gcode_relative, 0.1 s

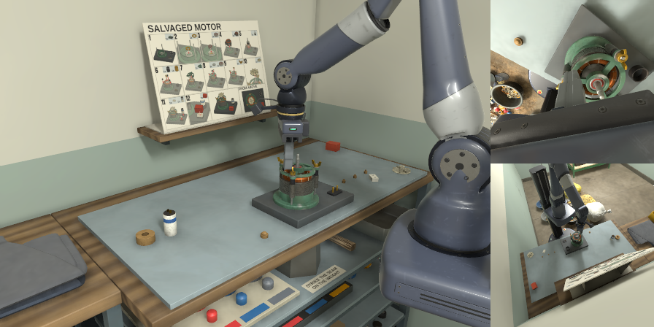R 447 -36 152, 1 1 -100, 51 -86 -1, 0. Base. Camera 61 849 514, 47 -81 -35, -87 -50 0

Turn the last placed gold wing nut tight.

G91 G1 X-7.6 Y-2.4 Z0.4 A0.0 B-0.1 C5.9 S0.0
